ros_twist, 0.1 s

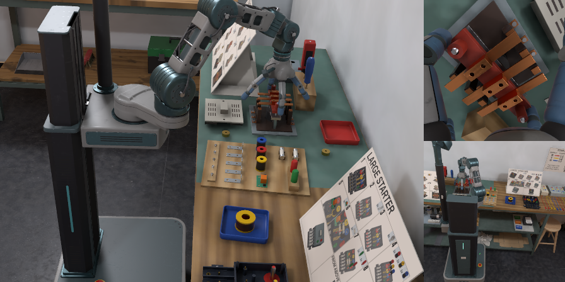R 551 90 96, -1 0 -100, -9 100 0, 152, tips 0 -85 158, 114 0 146, 0 86 158, -114 0 147. Base. Camera 216 -1570 1017, 6 83 -55, 100 -3 6

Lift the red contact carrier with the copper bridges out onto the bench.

twist: {linear: {x: 0.000, y: 0.000, z: 0.141}, angular: {x: 0.00, y: 0.00, z: 0.00}}
gripper: {position: 0.137}
thumb: {thumb_x: 0.000, thumb_y: 0.000, thumb_z: 0.000}
index: {index_x: -0.021, index_y: 0.000, index_z: 0.014}
middle: {middle_x: 0.000, middle_y: 0.000, middle_z: 0.000}
ring: {ring_x: 0.023, ring_y: 0.000, ring_z: 0.017}
cmd_vel: {linear: {x: 0.000, y: 0.000}, angular: {z: 0.00}}
